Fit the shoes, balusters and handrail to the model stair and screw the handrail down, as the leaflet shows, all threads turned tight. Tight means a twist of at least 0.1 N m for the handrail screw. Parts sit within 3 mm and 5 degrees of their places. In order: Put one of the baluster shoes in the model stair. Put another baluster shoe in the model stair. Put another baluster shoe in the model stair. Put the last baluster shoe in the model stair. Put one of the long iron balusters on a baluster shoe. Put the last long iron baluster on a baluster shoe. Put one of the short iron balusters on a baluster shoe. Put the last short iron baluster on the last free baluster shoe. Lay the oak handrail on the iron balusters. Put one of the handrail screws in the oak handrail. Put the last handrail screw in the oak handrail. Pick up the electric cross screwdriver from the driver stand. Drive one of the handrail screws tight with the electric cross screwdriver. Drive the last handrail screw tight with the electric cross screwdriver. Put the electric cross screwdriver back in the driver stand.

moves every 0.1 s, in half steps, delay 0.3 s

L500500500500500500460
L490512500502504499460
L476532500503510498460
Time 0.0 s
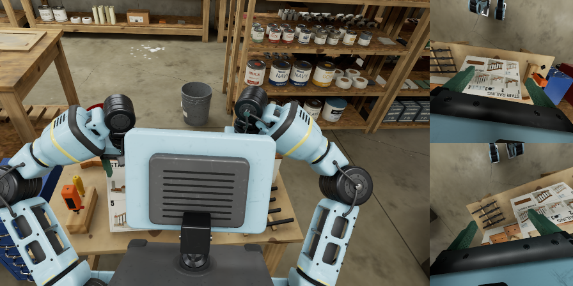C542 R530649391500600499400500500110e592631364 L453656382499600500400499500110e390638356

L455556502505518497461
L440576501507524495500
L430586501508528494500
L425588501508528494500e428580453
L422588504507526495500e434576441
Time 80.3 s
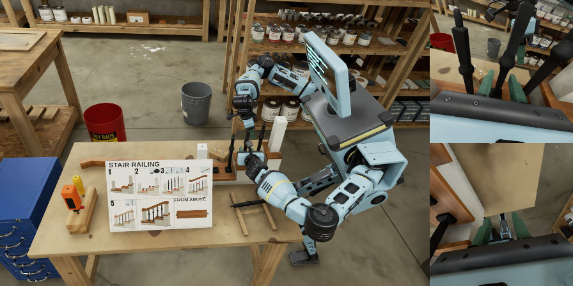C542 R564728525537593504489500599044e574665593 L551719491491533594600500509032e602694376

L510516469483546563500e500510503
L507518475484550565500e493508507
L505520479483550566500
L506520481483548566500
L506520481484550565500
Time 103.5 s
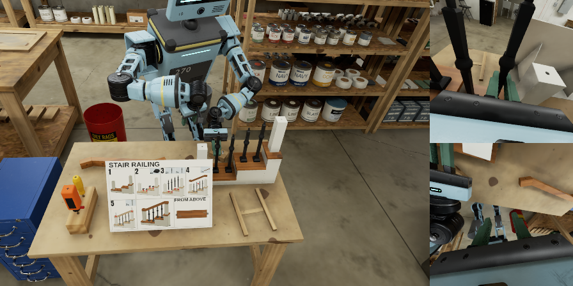C542 R482699507479593531418500443044e417649494 L516724481509534406400500490012e563695590

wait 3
L501506502497500502500
L501516502495500503500
L501520502
L500516500
L498518501
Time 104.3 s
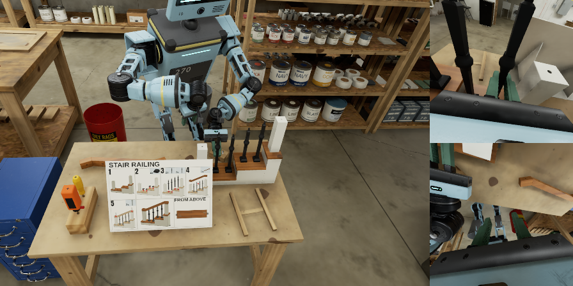C542 R482699507479593531418500443044e417649494 L516726481508533406400498490012e562697591

L498520501
L500518500
L500518500
L500522503
L501532502
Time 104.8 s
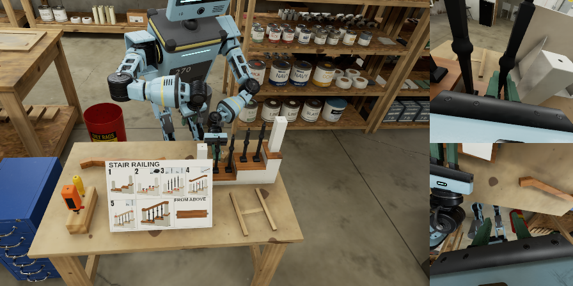C542 R482699507479593531418500443044e417649494 L516731481509533406401498490012e561699592

L501538502
L503542500
L503544500
hold
hold
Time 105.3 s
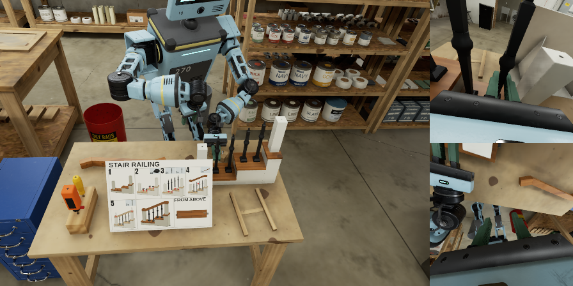C542 R482699508479593531418500443044e417649494 L516731481509529405400498490013e559700593

L501514502506500501500
L501494502503500500500
L501490502
L501488502503500500500
L500492503502500499500
hold
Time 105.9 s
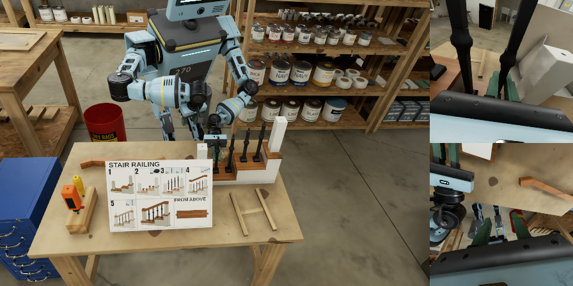C542 R482700507479593531418500443044e417649494 L516732481509530405400498490012e560701593

R500502500
L500498500
hold
hold
hold
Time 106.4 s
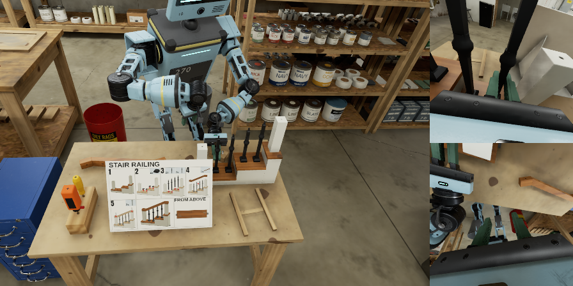C542 R482699507479593531418500443044e417649494 L516731481509531405400499490012e560700592

L500504500
L498512501500498500500
L498516501
L498516501
L501518502
L501520502
L501516502
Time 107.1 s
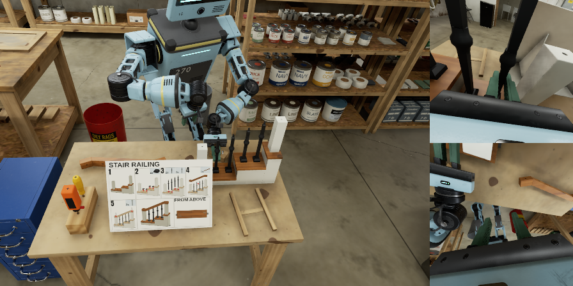C542 R482699507479593531418500443044e417649494 L516733481510531405401499489012e559701593

L500512500
hold
hold
hold
R476504497498490497508 L501500502500500500520
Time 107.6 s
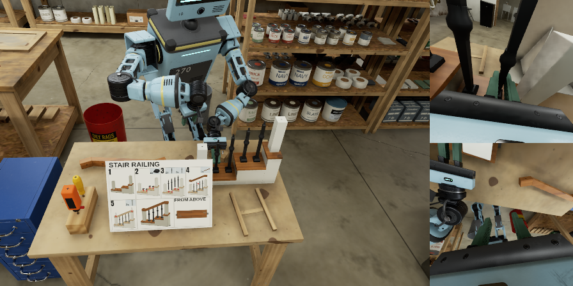C542 R482699507479593531418500443044e417649494 L516738481510531405401498489012e557703593

R448506495497480492500 L499498506
R421510492494470487500 L495494528
R403514490492464486500 L491490557
R394518489492462486500 L491494587
R392524486494464487500 L487498610e544520559
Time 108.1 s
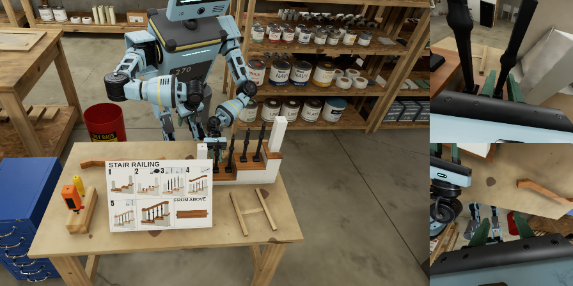C542 R475700506479594527424502435052e406650495 L516737482510531405401498489032e559703595

R392530483494468492500 L486502622e542522566
R394536482494472495500 L485506625e535524571
R397542482494474495500 L485508625
R399546481495472493500 L485508625
R402552483493468490500 L484510624
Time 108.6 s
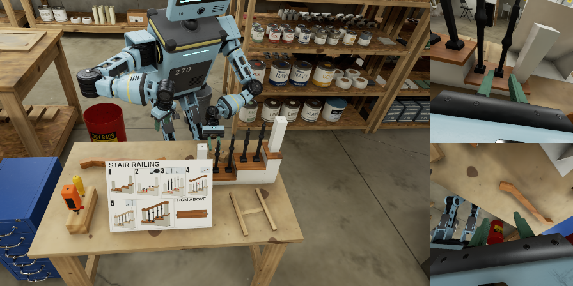C542 R448706503484597516447505415052e381652503 L514736506510531406401499489032e568707607

R405558484494466487500 L485508618
R409560486494464487500 L488506601e510512559
R418558487494462485500 L489506579
R434548490495468486500 L492504552
R450536491496476491500e471496545 L496504532502500499500
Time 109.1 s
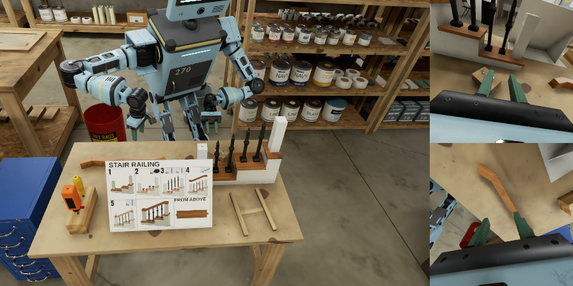C542 R421719499489599506473503404052e356653523 L511738539510531406401498489032e574714627

R467522494497484495500
R480514497498492497500 L500500503
R490508500499496498500 L500500500
hold
hold
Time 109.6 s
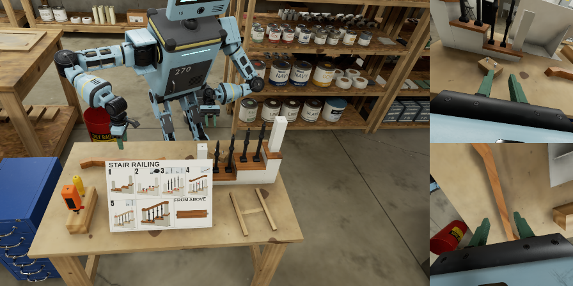C542 R404731497499600500499500400052e345651539 L509739552510532406401499489032e575714635

hold
hold
hold
hold
hold
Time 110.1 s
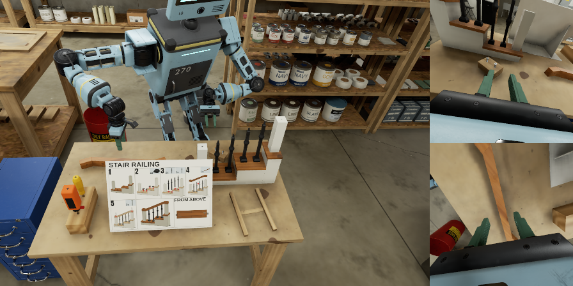C542 R403732497499600500500500400052e345651539 L509739553510532406401499489032e575715635

R503520500
R503538500502500499500
R501546502
R500548503
R502548503
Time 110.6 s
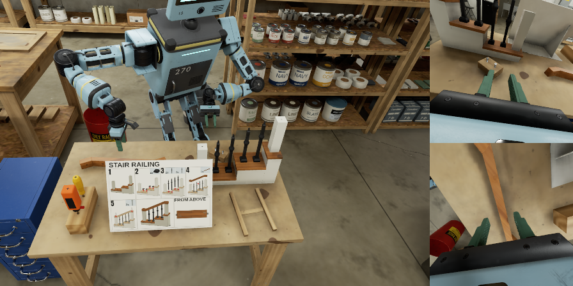C542 R404734497500600500501500400052e345651539 L509739553510532406401499489032e575715635

R502546503
R503546500
R500548500
R500548500
R500546500
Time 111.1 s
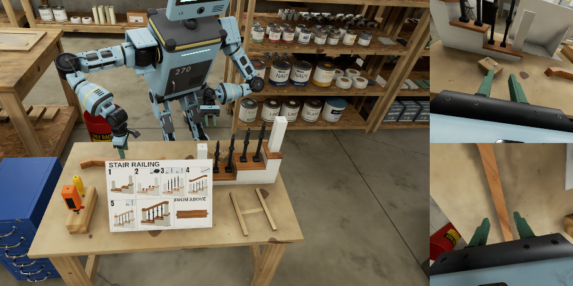C542 R404747498500600501500501400052e349652533 L509739552510532406401499489032e575715635

R500544500
R500544500
R500534500
R500524500
R500512500
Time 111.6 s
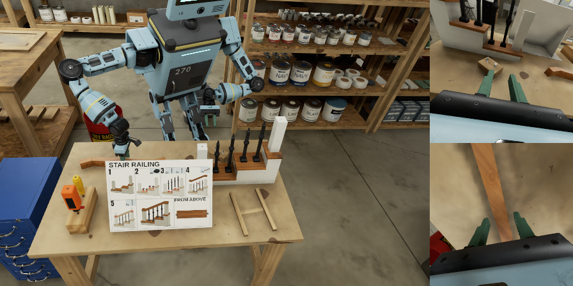C542 R404760498500600501500501400052e353655527 L509739552510532406401499489032e575715635

hold
hold
R500500500
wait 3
R499502498500498500500
R500506497
hold
R500502500500500500460
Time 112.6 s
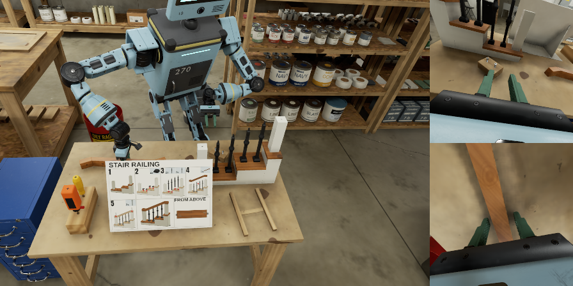C542 R404765498500600500500500400052e355657525 L509739552510532406401499489032e575715635

R498500501500500500460
R498500501500500500460
R500500500500500500469
hold
hold
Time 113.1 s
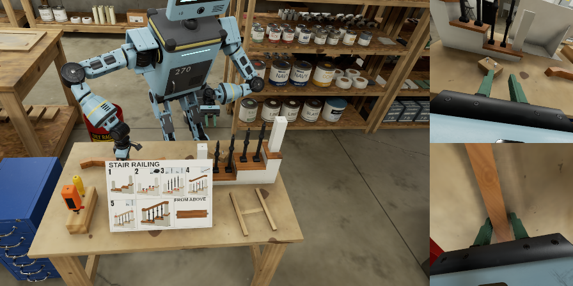C542 R404765497500600500501500400031e355657524 L509739552510532406401499489032e575715635

R500496500
R502474499
R509448496498496504500
R537430493492482513500
R565422488485468520500
R583420483481462525500
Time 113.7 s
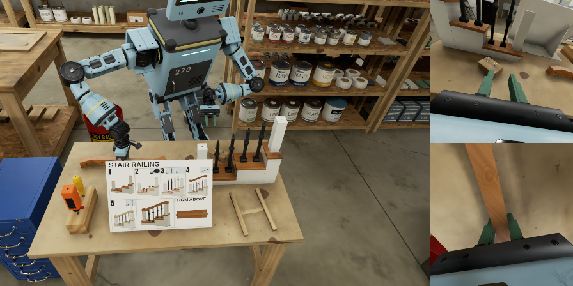C542 R405760497499600500502500400026e354656526 L509739552510532406401499489032e575715635

R589422481481458528500
R591424480481456528500e580506429
R592424482481456528500e596500428
R592424482482456530500
R594426485484454533500
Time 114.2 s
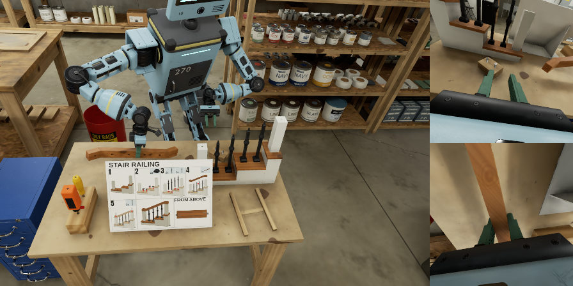C542 R423742493480596483535490407026e362658517 L509739552510532406401499489032e575715635

R596428484485452535500
R598430487487452536500e630474455
R601434490489450540500e642442466
R604434491490450541500e648410481
R605434490490450541500e653390505
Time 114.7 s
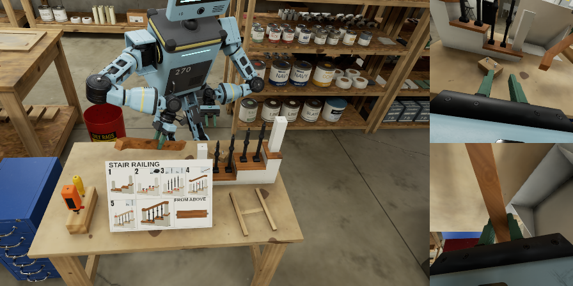C542 R449722488466583456574495433026e391657499 L509739552510532406401499489032e575715635

R606436491491448543500e640410521
R608436490491448546500e621440530
R607440493491448546500e605458534
R610438493491446546500
R611440495491446546500
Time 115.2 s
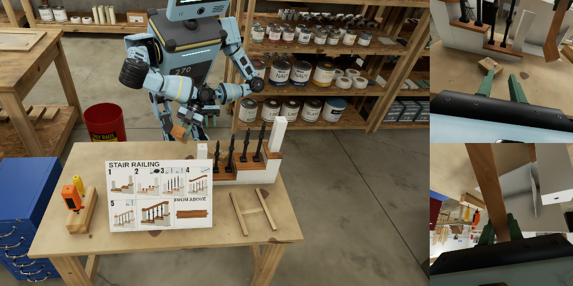C542 R478704484464564432593527475026e430635496 L509739552510532406401499489032e575715635

R613446497484450543500
R612450499476452539500
R607460503468456535500
R603464503463460531500
R597472505461464525500
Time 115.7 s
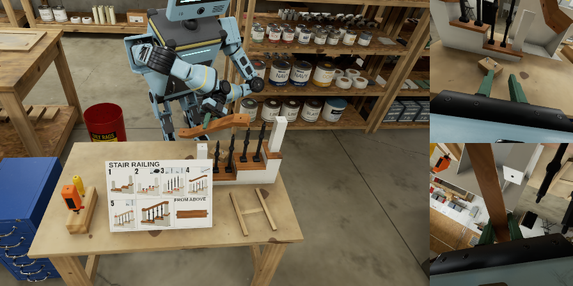C542 R508689482479542412576564513026e456625507 L509739552510532406401499489032e575715635

R589478505461466520500e556520541
R571498507468474517500e541530527
R547518504479482512500
R523524501491490504500
R506522501
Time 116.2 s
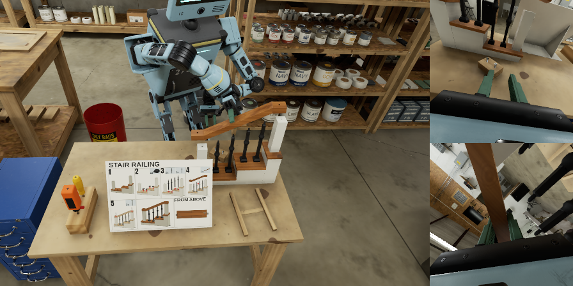C542 R534681483505507400551586508026e475625521 L509739552510532406401499489032e575715635

R498512501499500498500
hold
hold
R499500498
hold
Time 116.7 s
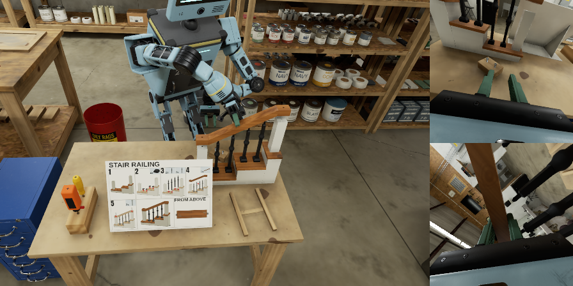C542 R539686483511500401547588505026e480631523 L509739552510532406401499489032e575715635

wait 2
R503506500
R504514499501502502500
R503516500
R501512502
R500512500
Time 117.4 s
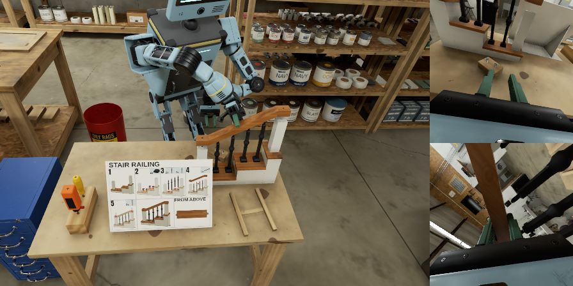C542 R539687483511501401547588506026e480631523 L509739552510532406401499489032e575715635

R500512500
R500512500
R500510500
R500510500
R500510500
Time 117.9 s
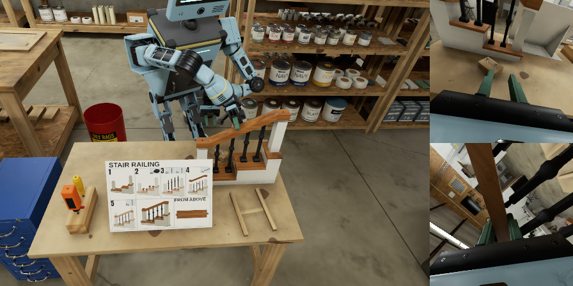C542 R539691483510501400547588506026e481635524 L509739552510532406401499489032e575715635

hold
hold
hold
hold
hold
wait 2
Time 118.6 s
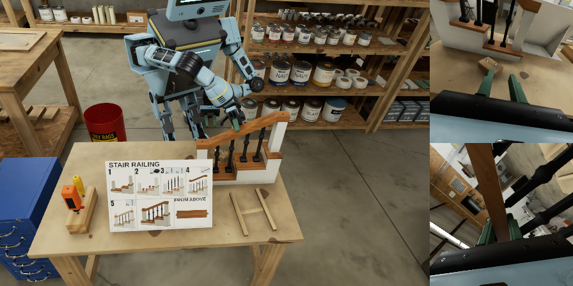C542 R539693483510501400547588505026e482637524 L509739553510532406401499489032e575715635

R500500500500500500500
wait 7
R500500500500500500516 L500500500500500500496
hold
hold
hold
R500500507
R496502532
R487498558500498497500 L502502499501498502500
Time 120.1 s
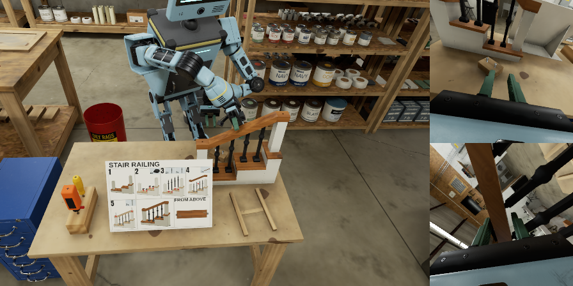C542 R539693483510501400547588505042e482637524 L509739552510532406401499489028e575715635

R469478573499490491500 L507504493508492511500
R448452568497482482500 L512506482515484521500
R432424543496480476500 L515508472525476532500
R429404513498486477500e444396493 L519512467533470540500
R439390497503500483500 L522512465536468543500
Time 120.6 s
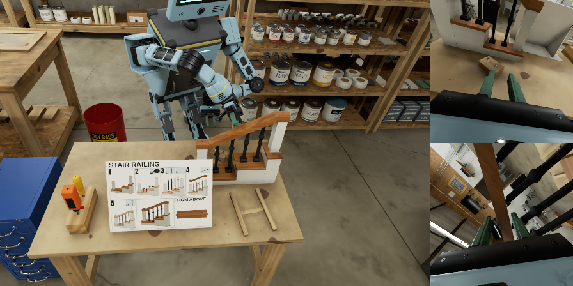C542 R535690496515500401550586507042e481630525 L510739551512536408401494485028e574716634

R451386493505512497500 L523512467534466545500
R464402494503518515500 L521512468535466546500
R475424496501516526500 L519512467537466545500
R486452498500512524500 L517510466537466545500
R494474499500508517500 L516508467537466545500
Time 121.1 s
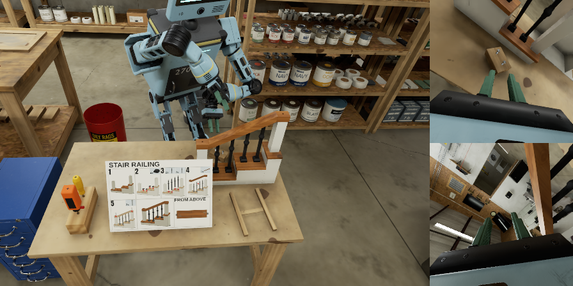C542 R520665499519498402561579510042e467608524 L515742543516564425415470456028e570717628

R500490500499504508500 L516508467536466543500
R500496500 L514508468536466543500
L514506468537466545500
L513504466535466546500
L513504466534466545500
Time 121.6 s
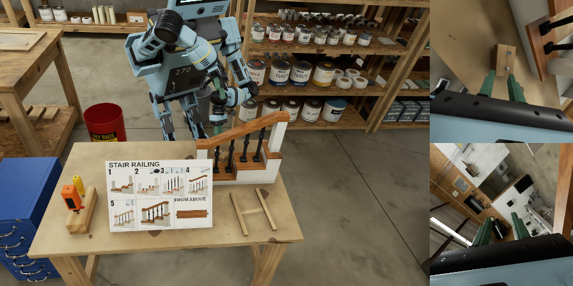C542 R516653499510501401547588506042e462599528 L520745534502590456450463422028e564717617

L510504466536466543500
L511504468533468540500
L511508470528472536500
L508522480521480527500
L505532487512486516500
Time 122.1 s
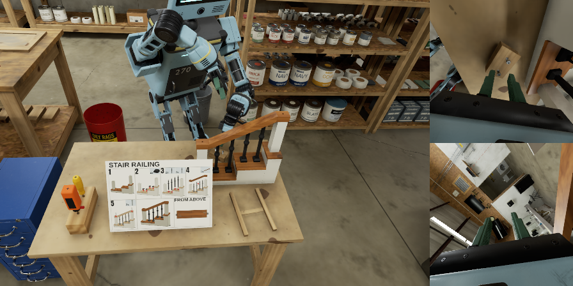C542 R516653499510501400547588505042e462599528 L523746525471595485491482402028e557714606

L503532493505494507500
L502524499501498502500
L500512500
hold
hold
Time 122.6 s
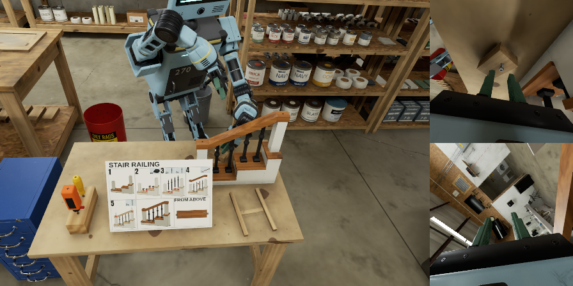C542 R516653499510501401547588505042e462599528 L525752519452588495510500400028e553711599

hold
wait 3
L500508503
L498512504
L498510504
L501502502500500500472
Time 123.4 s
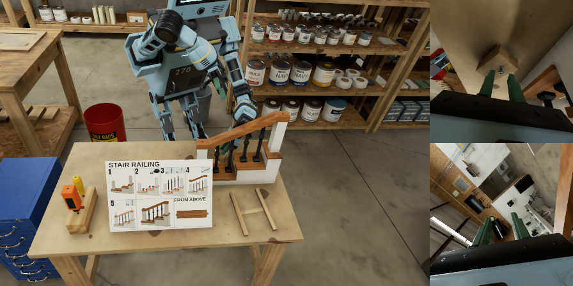C542 R516653499510501401547588505042e462599528 L525753519453588495510499400028e553711599

hold
hold
hold
L499496498
L499474498
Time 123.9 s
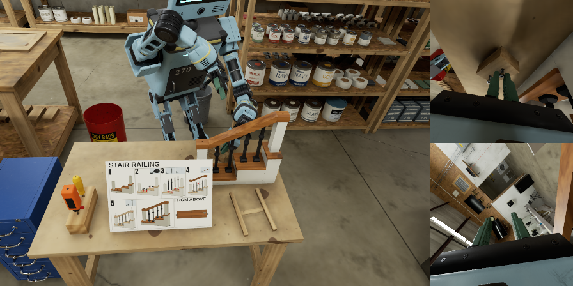C542 R516653499510501401547588505042e462599528 L524755520453588495510500400010e553712600

L499446498
L507416495500494500500
L514394492499488498500
L525384487500480497500
L532386483500474497500e551448481
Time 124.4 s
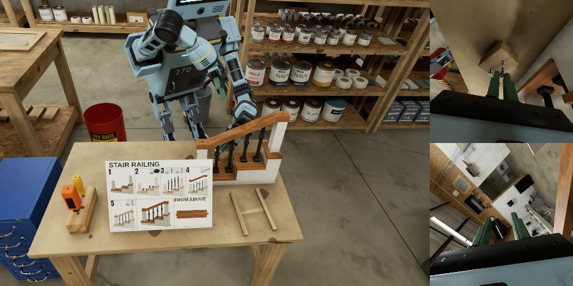C542 R516653499510501401547588505042e462599528 L524747520453588495510499401010e554711600

L537386479499470496500e566432483
L539384480499470496500e565424484
L538384481499470498500e555420484
L539386480499468498500e548416485
L542388476500466500500e537418484
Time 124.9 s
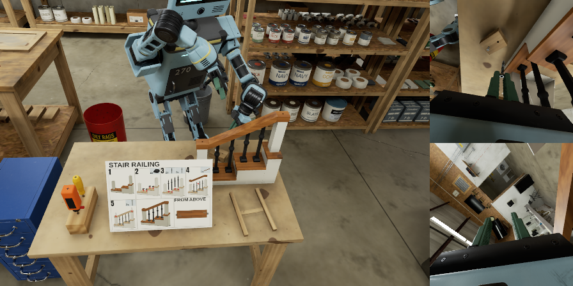C542 R516653499510501401547588505042e462599528 L532716515458590484532498405010e565700595

L546390472501462502500e522424479
R500500500 L556394468500458503500
L561396465501454504500
L564404459500450507500
L569406456500446510500
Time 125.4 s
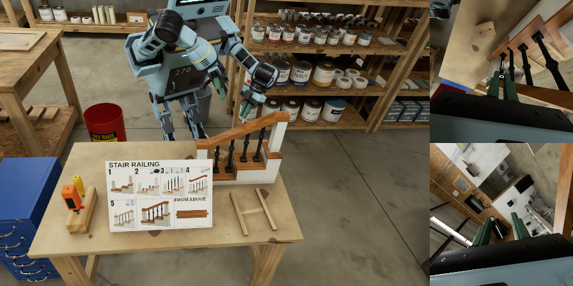C542 R516653499510501401547588505042e462599528 L544685509466590472561498421010e576678590

L573410454500444510500
L577414456499442508500
L582436460498436501500
L588460465500434493500
L575480471500444490500
